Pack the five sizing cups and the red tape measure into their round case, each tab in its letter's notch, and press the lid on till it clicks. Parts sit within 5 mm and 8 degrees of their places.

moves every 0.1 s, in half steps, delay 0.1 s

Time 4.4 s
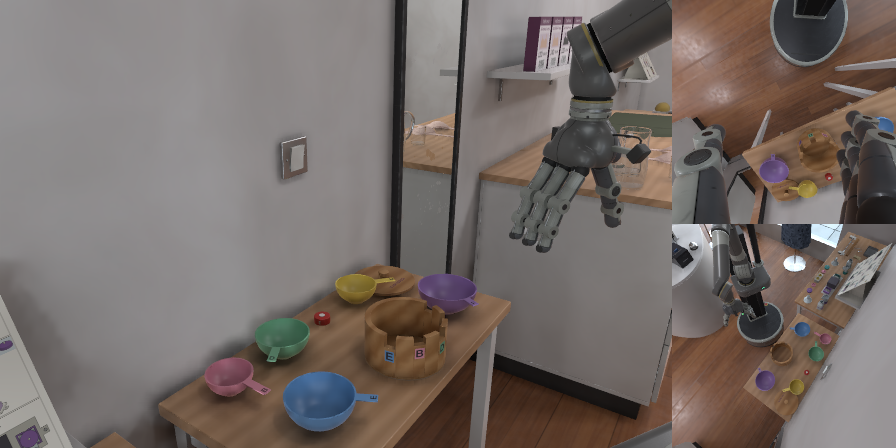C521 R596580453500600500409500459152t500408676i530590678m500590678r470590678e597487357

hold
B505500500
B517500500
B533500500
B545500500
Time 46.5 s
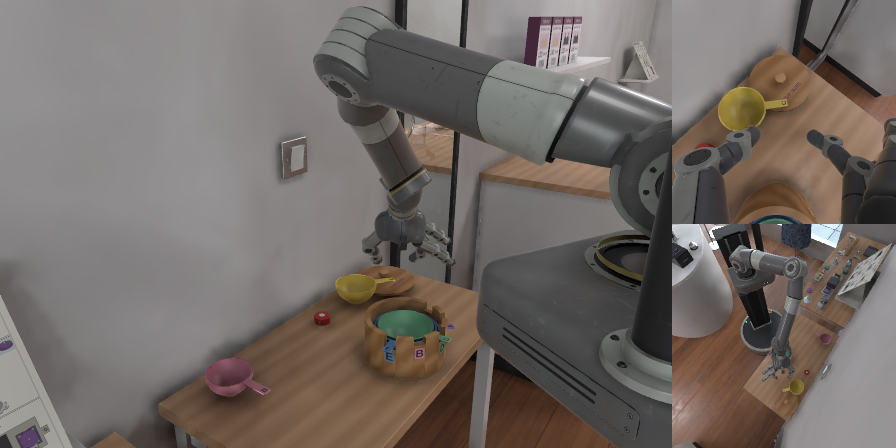C521 R532632540499583555600497505063t500456676i530625657m500542678r470624657e507511429

R490528546525482503500e470618484
R489534545526480504500e479620487
R491544544526482504500
R491556544523486503500
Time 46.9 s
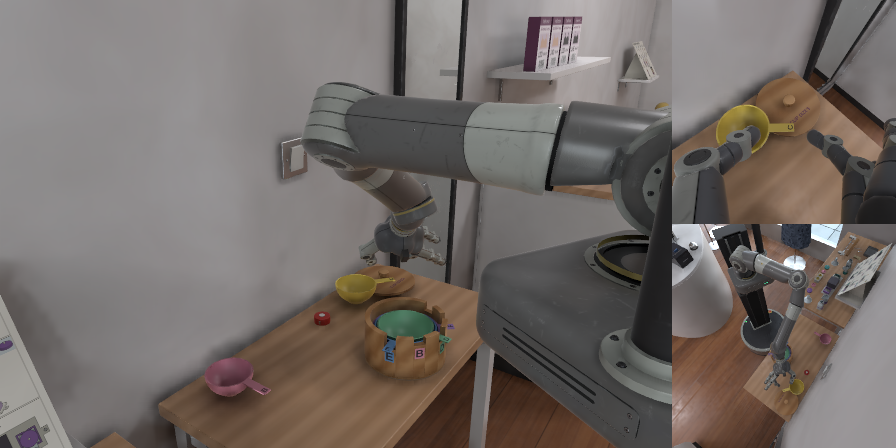C521 R529639551490572568598497518063t500456676i530625657m500542678r470624657e502533427

R495552535516490502500
R496538520e511562500
R499520508e505534498
Re503518499
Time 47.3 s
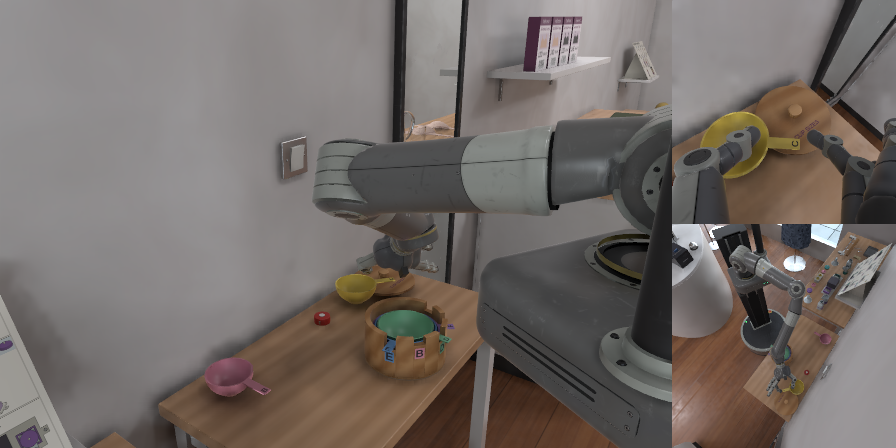C521 R527648557484566573597497524063t500456676i530625657m500542678r470624657e504552428

hold
hold
hold
R504512500e501516496
R504522500e504532495
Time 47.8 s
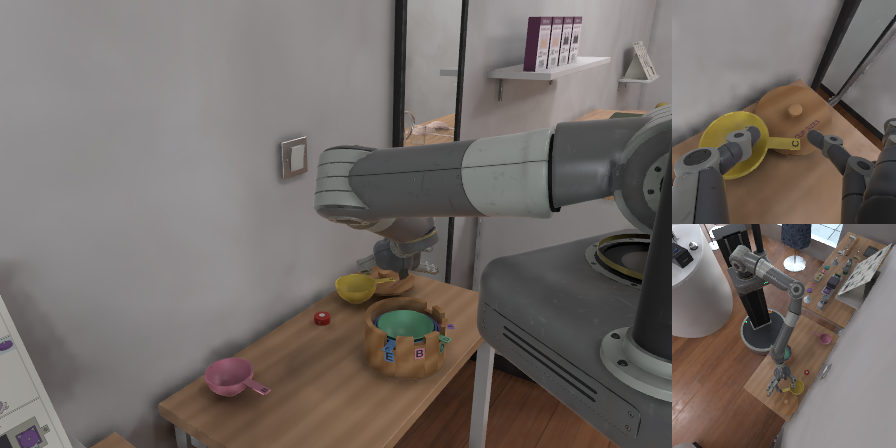C521 R527648557484566574597497524063t500456676i530625657m500542678r470624657e504554427

R502530501e505548487
R500530500e506552485
R500524500e506544485
R500514500e504530489
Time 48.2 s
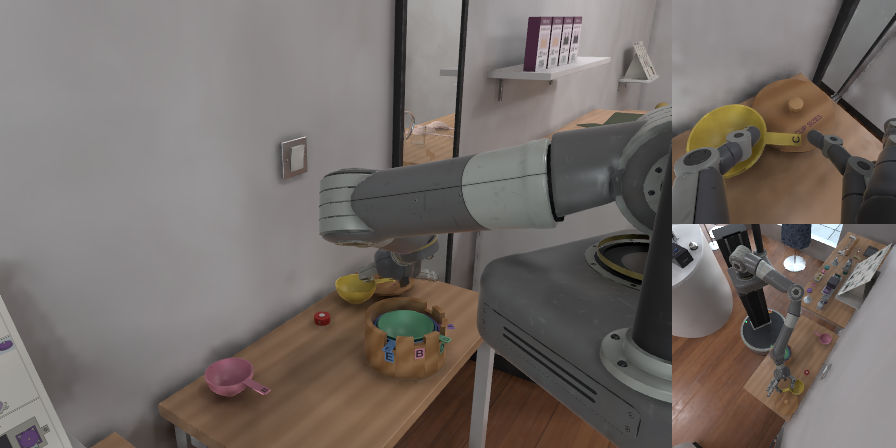C521 R528654557484566574597497524063t500456676i530625657m500542678r470624657e505563425

R500508500e502514494
Re501504498
hold
hold
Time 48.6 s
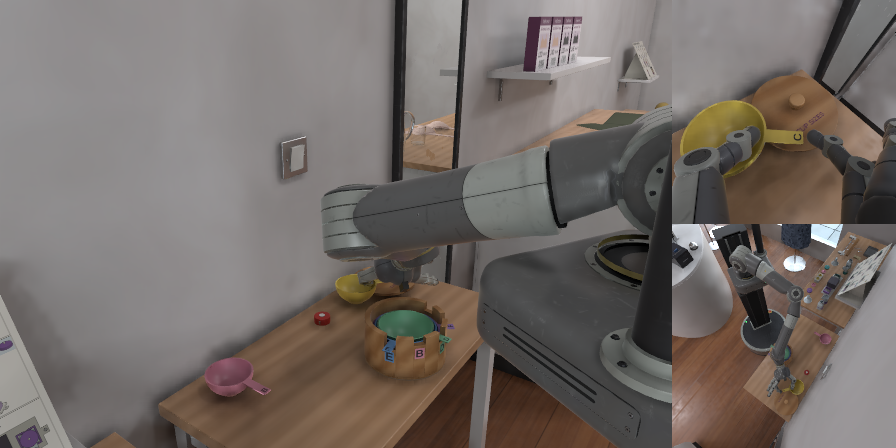C521 R528656557484566574597497524063t500456676i530625657m500542678r470624657e506567424

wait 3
Rt500505500m500495500
Re500510494
R498498499t500505500m500495500
Rt500505500m500495500
R500500500t500505500m500495500
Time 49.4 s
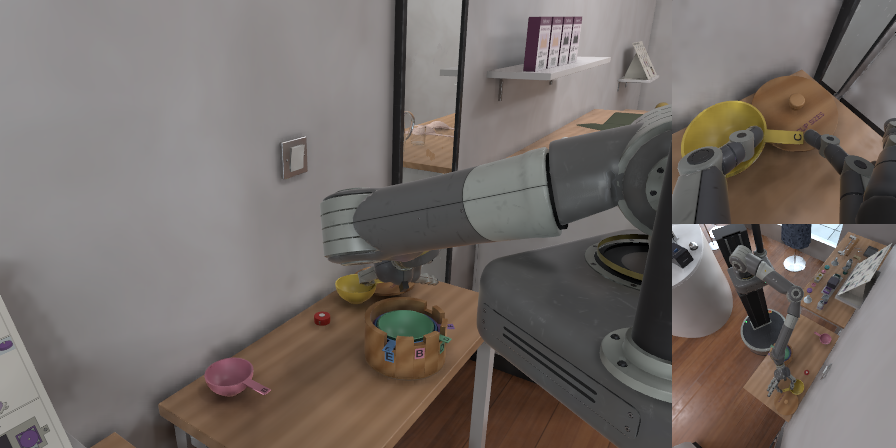C521 R528656557484566574597497524053t500460676i530625657m500537678r470624657e506568423

Rt500501500m500499500
Rt500504499i500498502m500492498r500498502
Rt500508498i500493506m500485496r500495505
Rt500511497i500493506m500482495r500493506
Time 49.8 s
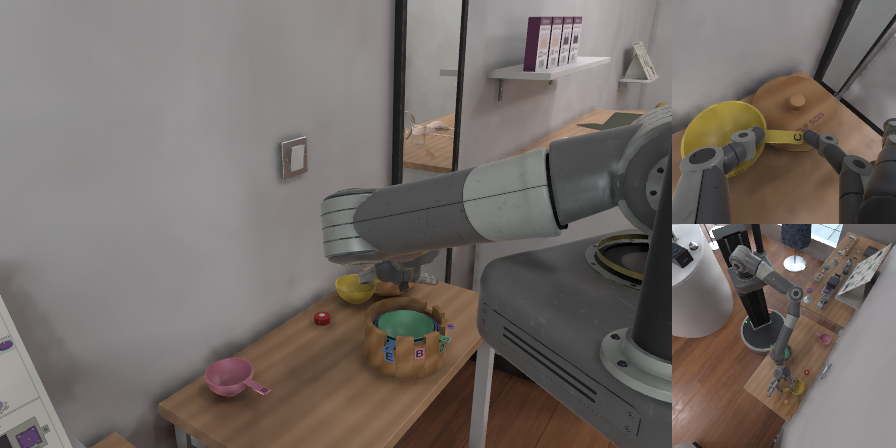C521 R528656557484566574597497524050t500462676i530624658m500535678r470624658e506568423

Ri500492506r500492506
Rt500512498i500492506m500482496r500492506
Ri500492506r500492506
Ri500492505r500492505
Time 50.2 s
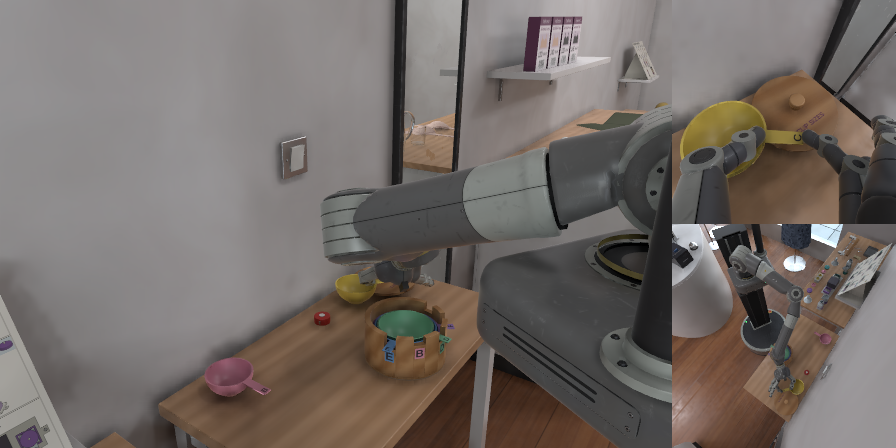C521 R528656557484566574597497524048t500463676i530613666m500534678r470614665e506568423

Ri500492505r500492505
Rt500511497i500492505r500492505
Ri500492505m500482495r500492505
R500496500i500493504r500492504
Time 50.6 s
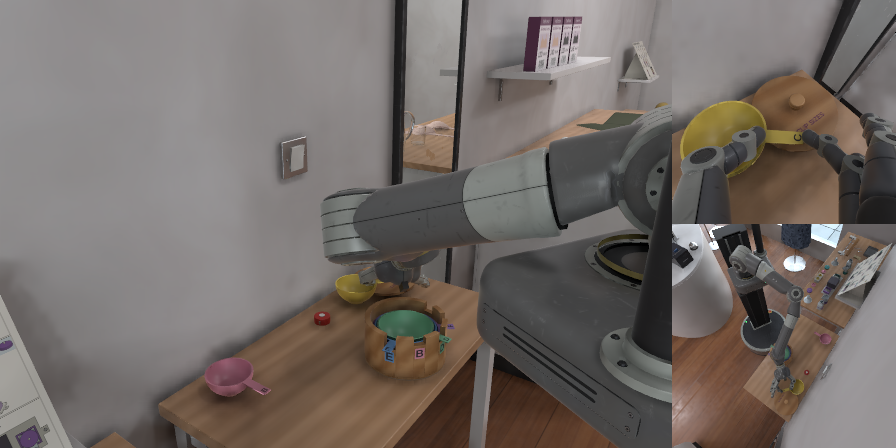C521 R528656557484566574597497524048t500463676i530604672m500535678r470604672e506568423

R500494500
R500492500
R500490500i500498501r500497501e498500495
R500486500e497504492
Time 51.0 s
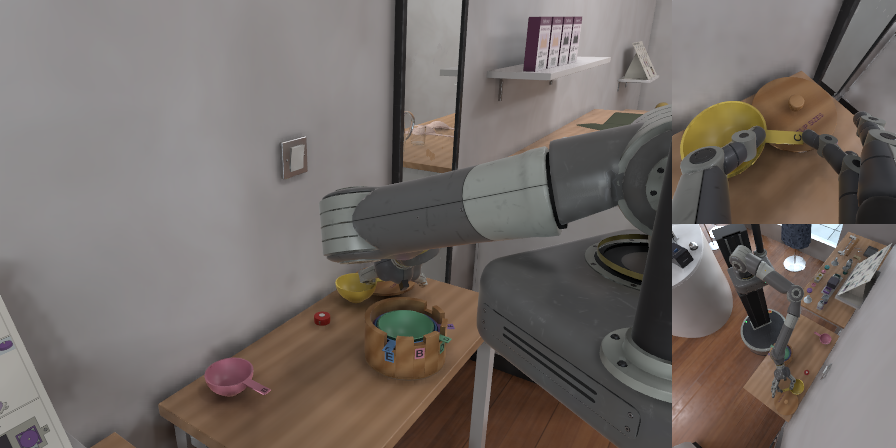C521 R528655557484566574597497524048t500463676i530598675m500535678r470597675e505568423

R501482498e496504490
R501478496e494502489
R504464489e488490487
R509442478499496502500
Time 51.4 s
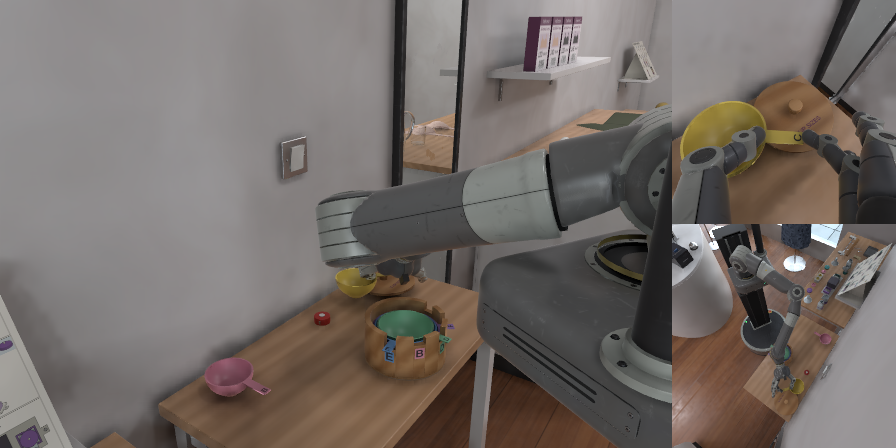C521 R528650556484566574597497524048t500463676i530597676m500535678r470595676e504568421

R515424467500490500500
R521416459500482500500e482478480
R524422445500478500500e485486479
R532440429500476500500e488500476
